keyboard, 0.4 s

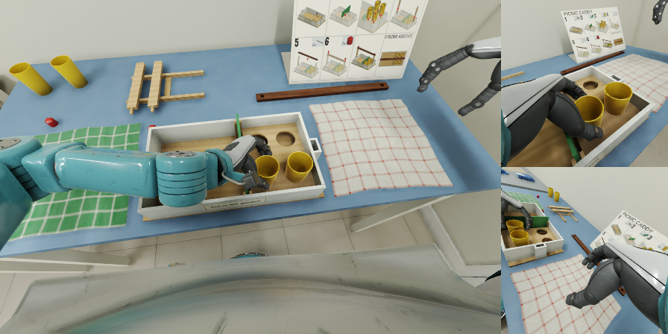R 397 286 317, -27 94 -22, -63 0 78, 70, tips 15 4 124, 21 89 125, 4 90 125. L 35 405 215, 57 82 -4, -7 0 -100, 69, tips 15 -4 125, 21 -88 126, 4 -88 125. Base. Camera 489, 0 88 47, 100 0 0

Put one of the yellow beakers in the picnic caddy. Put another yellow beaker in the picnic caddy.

L> a1 r20 x1
